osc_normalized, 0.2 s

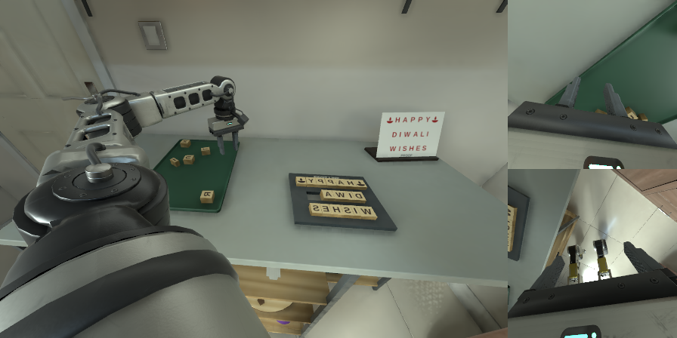R 386 -116 184, 0 0 -100, 0 -100 0, 110. L 357 557 68, 0 0 -100, -100 7 0, 44. Base. Head 52 37. Camera 93 68 390, 49 63 -61, 79 -62 0

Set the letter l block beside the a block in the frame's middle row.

[0.000, 0.000, 0.000, 0.000, 0.000, 0.000, -1.00, -0.115, 0.319, -0.004, 0.003, -0.012, -0.211, 0.20, 0.000, 0.000, 0.000, 0.000, 0.000]
